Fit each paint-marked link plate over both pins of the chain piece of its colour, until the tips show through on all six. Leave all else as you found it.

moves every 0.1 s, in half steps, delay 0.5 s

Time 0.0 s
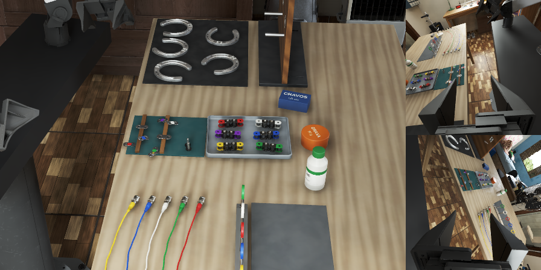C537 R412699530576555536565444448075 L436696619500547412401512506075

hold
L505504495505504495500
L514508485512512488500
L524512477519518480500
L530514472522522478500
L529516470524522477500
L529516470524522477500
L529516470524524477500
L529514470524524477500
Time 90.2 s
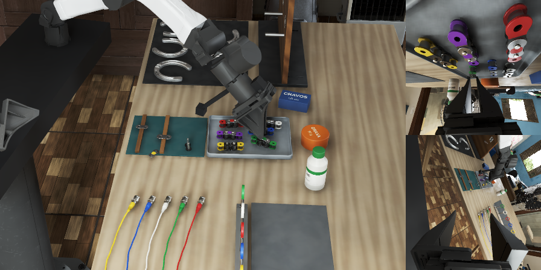C537 R412699530576555535565444448075 L536737564566568468531514594013

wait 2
L493510505
L493498507
L495494507
L494490503502500502500
L501492504
L503494504
L505496503
L502500500
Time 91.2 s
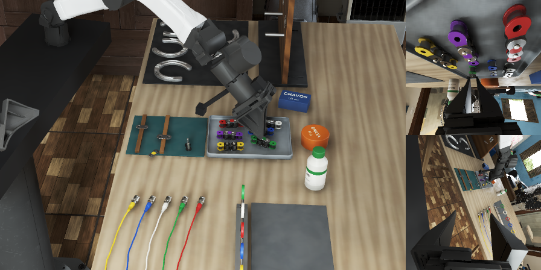C537 R412699530576555536565444448075 L536736565565569468531514594013

L502504498
L502508498
L502512502
L500514502
L501520504
L497524505
hold
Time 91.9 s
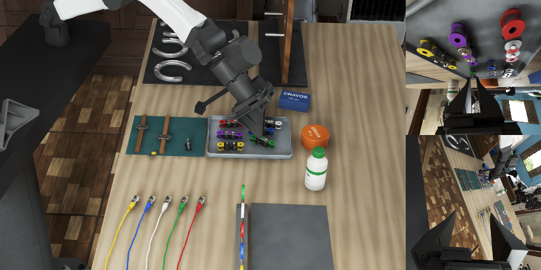C537 R412699530576555536565444448075 L535737565565570469531513594013

hold
hold
hold
hold
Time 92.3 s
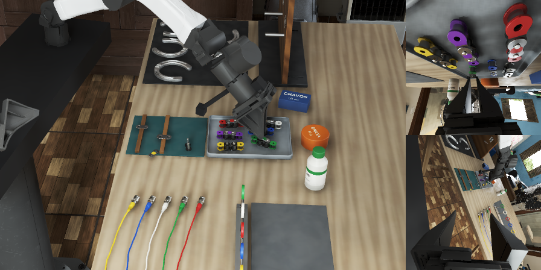C537 R412699530576555536565444448075 L536737564566568468531514594013

L493510507
L493498507
L492494503
L496492503
hold
L500496500
L500500500
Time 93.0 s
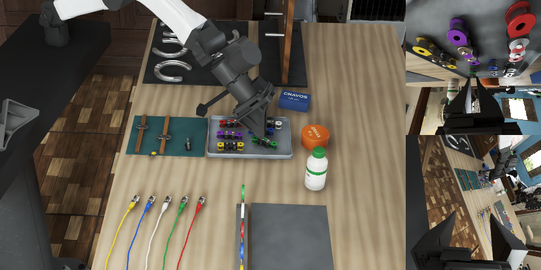C537 R412699530576555536565444448075 L536736565566568468531514594013

L500504500
L501506504
L498508500
L499512506502500502500
L494516503
L494520503
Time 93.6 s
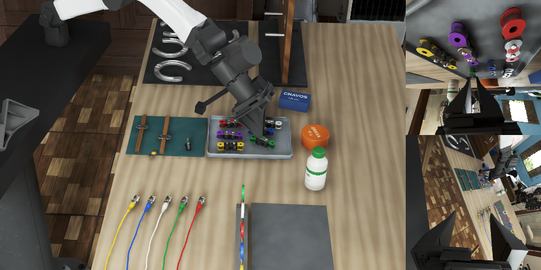C537 R412699530576555536565444448075 L535737565565570469531513594013

L497522507
L494524503
hold
hold
hold
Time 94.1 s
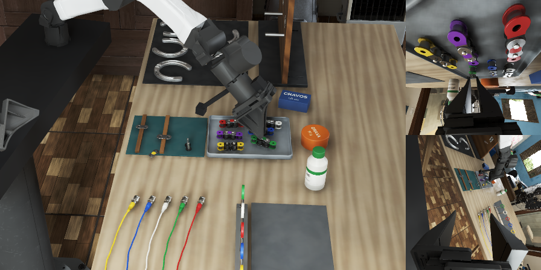C537 R412699530576555536565444448075 L536737565565569468531514594013

hold
L489508506
L481490506
L467474510
L455458510
L445448508
L436446507
L419456511
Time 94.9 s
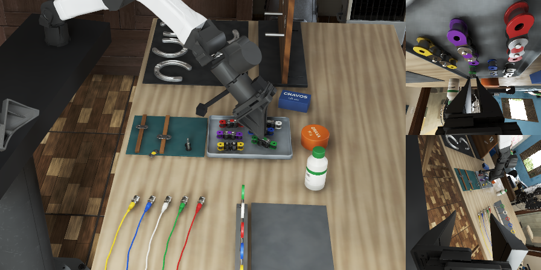C537 R412699530576555536565444448075 L536737564566568468531514594013

L405472515495500497500
L396494521
L398514522
L411534522
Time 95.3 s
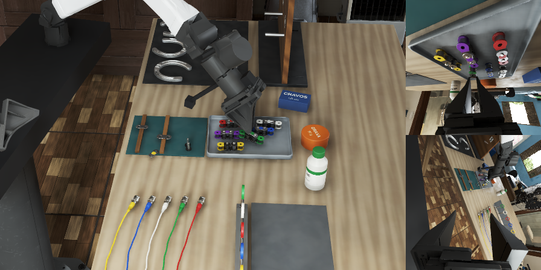C537 R412699530576555535565444448075 L527733567563572470531512594013

L428542517
L453540510
L470534505
L486522501
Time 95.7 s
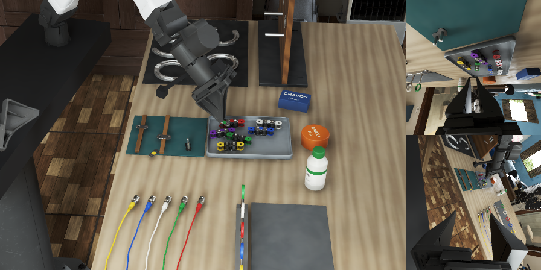C537 R412699530576555536565444448075 L509728569564570468531514594013

L494518499
L496516501
L494518503
hold
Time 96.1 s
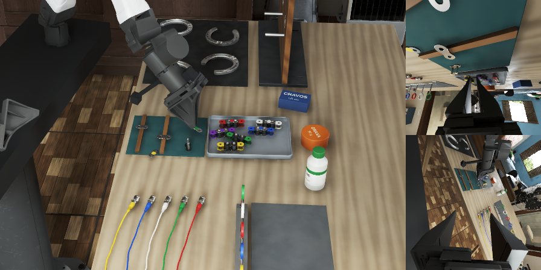C537 R413699530576555535565444448075 L494737573563571469531513594013

hold
hold
hold
hold
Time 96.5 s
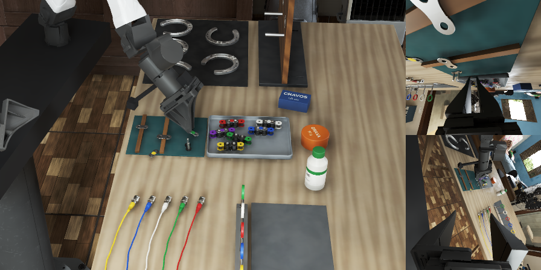C537 R412699530576555536565444448075 L493739573565569468531514594013

L498510500
L500514502
L498516500
L496512499
L498512502
L498512502500498502510
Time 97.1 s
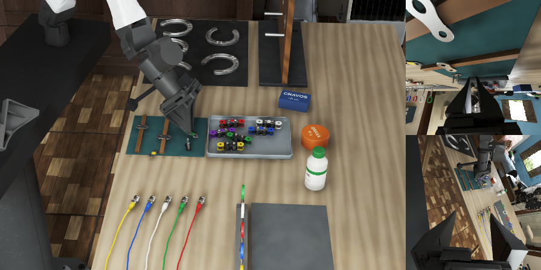C537 R412699530576555536565444448075 L493741573564570469531514594013

L498512500500500502505
hold
hold
hold
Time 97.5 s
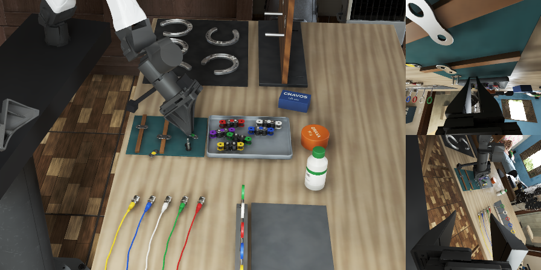C537 R412699530576555536565444448075 L493742573564570468531514594013

hold
L498508500
hold
hold
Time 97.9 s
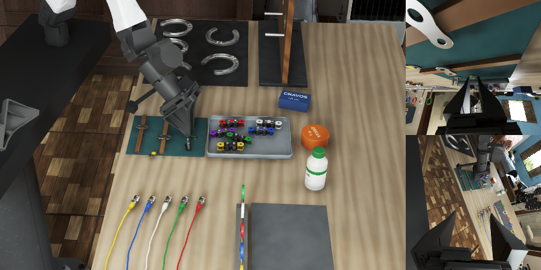C537 R412699530576555536565444448075 L493742573564570469531514594018

L498496500506508501500
L498484498512514500503
L495480497514516499500
L502480498510514498500
hold
L501488492502506498500
L501490494500504498500
hold
L501490492
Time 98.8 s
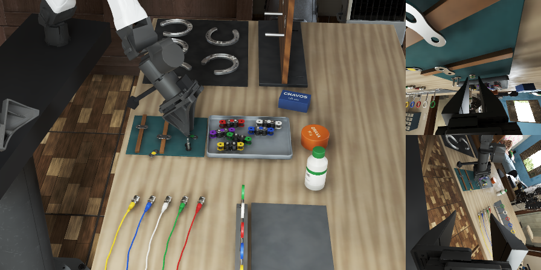C537 R412699530576555536565444448075 L492741573562573469537508592021

hold
hold
L503496495
L503502495497502496500
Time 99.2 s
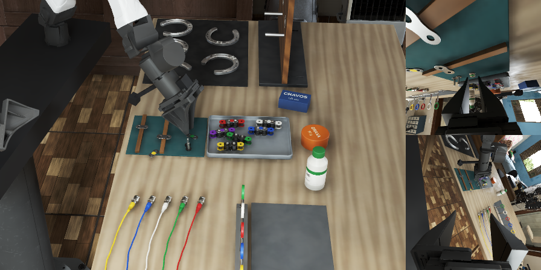C537 R412699530576555536565444448075 L492740574560573469541505591021

L503510495
L497518496
L494524503
L491522508
L491516504500502502500
hold
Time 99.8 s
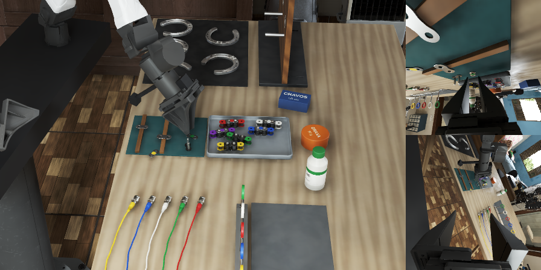C537 R412699530576555536565444448075 L493740573561572468542505591021

hold
hold
hold
L492514503
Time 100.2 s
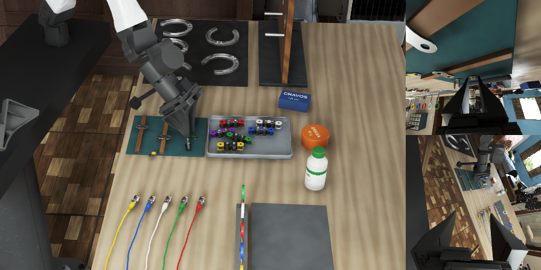C537 R412699530576555535565444448075 L492743573562571467542505591021

L491516506500502502490
hold
hold
L489516504503502506496
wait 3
L491516504
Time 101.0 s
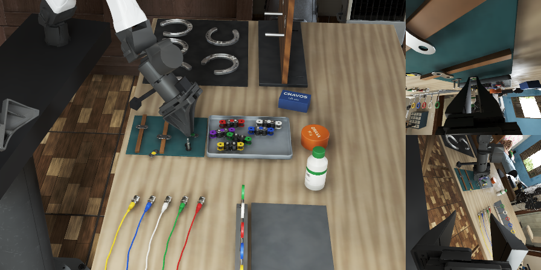C537 R412699530576555535565444448075 L493743573563571467542506591013

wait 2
L496498503
L506480501503504504500
L528460495502506502500
L557442490500508498500
L584436483497512496500
L594448479497514496500
L588476482500512498500
L575500489502510498500
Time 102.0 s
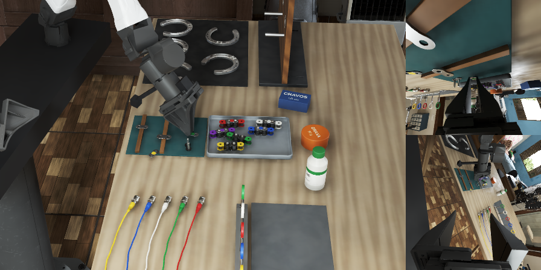C537 R412699530576555535565444448075 L493741574561572467543505590013

L558518496502508500500
L542526498502506500500
L526524499
L514520499
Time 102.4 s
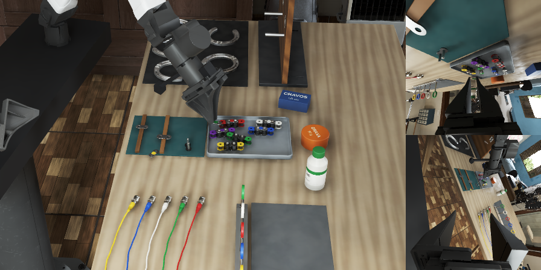C537 R412699530576555536565444448075 L509730570560570461550505586013

L510514498500502500500
L508510499
hold
L502504500
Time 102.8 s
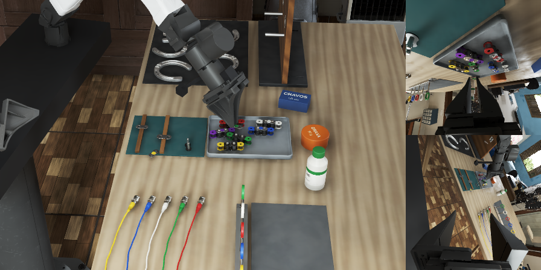C537 R412699530576555535565444448075 L520733569559570459554504584013

L502504500
hold
hold
L498510498
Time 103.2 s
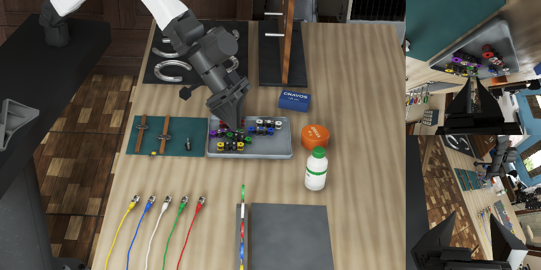C537 R412699530576555535565444448075 L521735569558570459555504583013

L496516499500502502500
L498518502
L496518499
L500516500
L500514502
L500512500
L498512500
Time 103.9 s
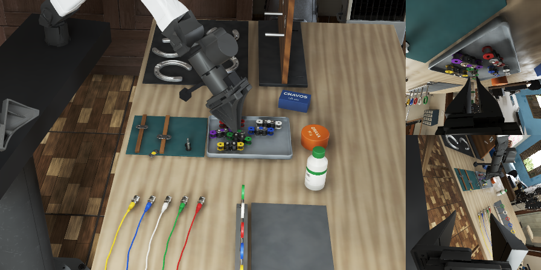C537 R412699530576555536565444448075 L521736568558570458556504583013

L498516502
L494518499
L497518505
hold
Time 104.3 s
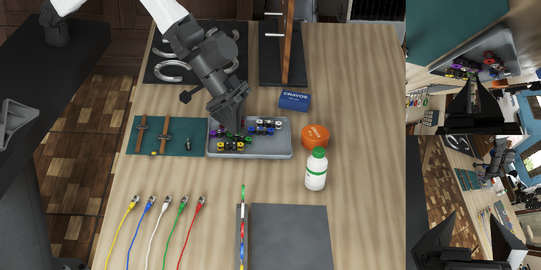C537 R412699530576555536565444448075 L520738568558570458556504583013

hold
hold
hold
L494516503503500504510
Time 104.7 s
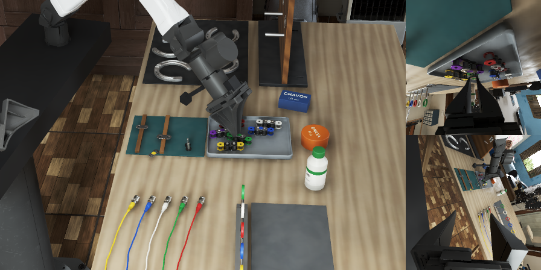C537 R412699530576555536565444448075 L521738568558569458556504583013

L494516503503500504508
hold
hold
hold
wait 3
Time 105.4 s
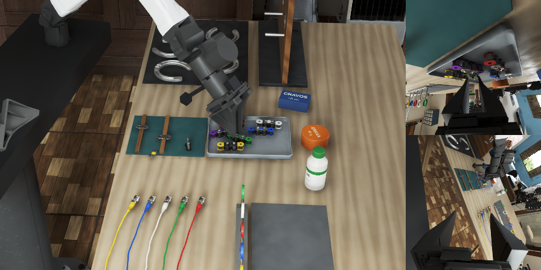C537 R412699530576555536565444448075 L521738568558569458556504583021

L494518503
L494520503
hold
L496510503
L496508501500500500490
hold
L496508503500500502494
L497508505
hold
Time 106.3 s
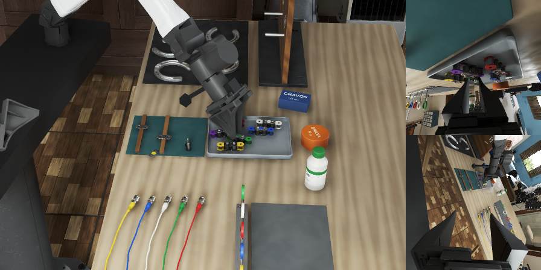C537 R412699530576555536565444448075 L520740568558570458556504583021

L494506499502502502504
hold
L497506505500500502500
hold
